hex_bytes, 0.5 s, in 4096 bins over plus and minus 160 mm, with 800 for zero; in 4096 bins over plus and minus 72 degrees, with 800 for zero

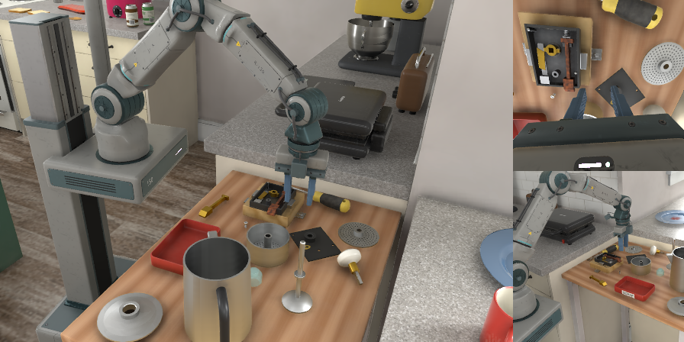R 113 566 883, 0 100 0, 96 0 -26, 40. Base. Camera 1493, 1 49 87, 100 -3 0

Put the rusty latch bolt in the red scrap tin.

A075B48207FE7FF8DFA29800800800
